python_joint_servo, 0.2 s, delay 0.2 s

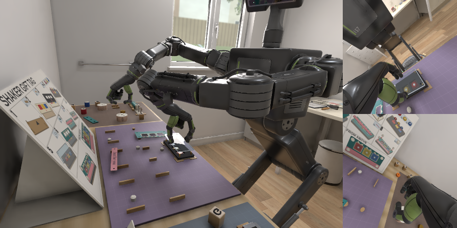R joints 118 58 -125 107 -114 56 -113, 536 -301 102, 0 0 -100, 99 -15 0, 14, tips 17 26 106, 17 68 108, 6 43 74, -10 40 66, -21 39 60. L joints 84 10 -89 76 118 -103 -111, 390 7 52, 1 0 -100, 100 -1 1, 43, tips 15 -19 124, 23 -76 126, 7 -79 125, -10 -43 56, -22 -42 51. Torso joints 336. Base. Camera 683 568 345, -40 -86 -31, -91 40 5
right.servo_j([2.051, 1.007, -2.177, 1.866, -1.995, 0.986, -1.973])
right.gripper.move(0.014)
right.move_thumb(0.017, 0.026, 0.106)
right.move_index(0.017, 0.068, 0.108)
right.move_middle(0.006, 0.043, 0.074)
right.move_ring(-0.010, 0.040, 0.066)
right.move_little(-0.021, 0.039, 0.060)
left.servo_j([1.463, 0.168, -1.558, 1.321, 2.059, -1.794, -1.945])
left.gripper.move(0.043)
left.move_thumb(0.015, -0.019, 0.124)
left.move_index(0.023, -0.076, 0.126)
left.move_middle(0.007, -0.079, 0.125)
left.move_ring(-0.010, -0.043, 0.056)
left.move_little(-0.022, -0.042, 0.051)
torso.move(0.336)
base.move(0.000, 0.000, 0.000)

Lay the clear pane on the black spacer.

right.servo_j([2.051, 1.007, -2.177, 1.865, -1.995, 0.985, -1.974])
left.servo_j([1.457, 0.167, -1.560, 1.319, 2.050, -1.788, -1.950])
left.gripper.move(0.028)
left.move_thumb(0.016, -0.030, 0.123)
left.move_index(0.023, -0.071, 0.125)
left.move_middle(0.006, -0.072, 0.124)
left.move_ring(-0.010, -0.042, 0.056)
left.move_little(-0.021, -0.041, 0.051)
